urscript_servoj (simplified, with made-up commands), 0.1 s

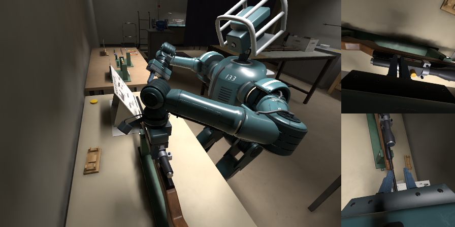R joints 86 46 -62 125 -103 73 -20, 448 -64 297, 51 51 -69, 81 -2 59, 30. L joints 108 45 -96 81 -79 98 35, 524 274 237, 1 0 -100, -2 -100 0, 6. Torso joints 333. Base. Camera 622 625 629, -31 -77 -55, -94 33 7
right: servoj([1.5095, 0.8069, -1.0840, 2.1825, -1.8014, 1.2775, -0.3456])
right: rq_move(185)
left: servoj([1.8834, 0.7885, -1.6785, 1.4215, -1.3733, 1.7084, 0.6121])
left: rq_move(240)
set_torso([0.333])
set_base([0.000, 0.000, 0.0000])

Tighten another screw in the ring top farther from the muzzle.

left: servoj([1.8736, 0.7893, -1.6627, 1.4234, -1.3792, 1.7151, 0.4150])
left: rq_move(254)
